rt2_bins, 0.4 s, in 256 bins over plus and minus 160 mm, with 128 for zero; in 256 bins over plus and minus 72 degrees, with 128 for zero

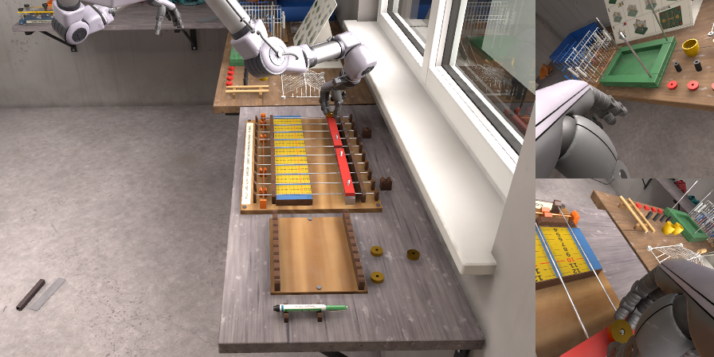R 485 -374 50, -1 -1 -100, 31 95 -1, 21, tips 14 28 124, 22 64 125, 5 63 126, -11 40 65, -27 38 59. L 487 386 190, 0 0 -100, -100 0 0, 96, tips 15 12 123, 26 -105 124, 5 -106 125, -16 -106 122, -40 -102 103. Base. Camera -790 -1170 743, 65 54 -53, 63 -77 -1

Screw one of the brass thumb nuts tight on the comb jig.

0 128 128 128 128 128 54 245 130 139 122 128 120 125 128 121 125 128 128 126 128 128 126 128 128 128 128 128 128 0 128 128 128 128 128 128 128 128 128 128 128 128 128 128 128 128 128 128
